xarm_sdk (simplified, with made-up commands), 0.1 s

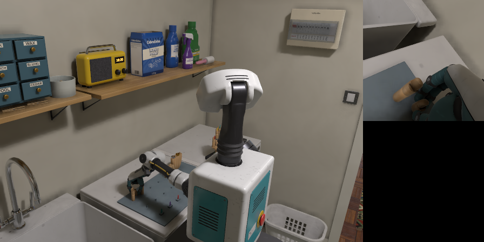R 618 -318 884, 0 0 -100, 90 43 0, 10, tips 15 33 124, 24 59 125, 6 56 125, -10 40 62, -21 40 56. Base. Camera -276 630 1761, 52 -78 -35, -83 -56 3
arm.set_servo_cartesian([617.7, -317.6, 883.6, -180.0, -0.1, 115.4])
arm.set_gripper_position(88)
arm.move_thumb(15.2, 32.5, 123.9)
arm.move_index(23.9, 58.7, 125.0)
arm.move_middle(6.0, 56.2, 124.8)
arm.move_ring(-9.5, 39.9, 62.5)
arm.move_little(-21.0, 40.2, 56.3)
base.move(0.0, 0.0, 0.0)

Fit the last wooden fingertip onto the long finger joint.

arm.set_servo_cartesian([616.2, -321.0, 909.1, -179.9, -0.2, 109.6])
arm.set_gripper_position(0)
arm.move_thumb(16.0, 41.5, 121.4)
arm.move_index(22.7, 53.6, 123.2)
arm.move_middle(5.9, 52.1, 123.3)
arm.move_ring(-9.5, 39.8, 60.4)
arm.move_little(-21.0, 40.2, 54.4)
base.move(0.1, 0.3, 0.0)
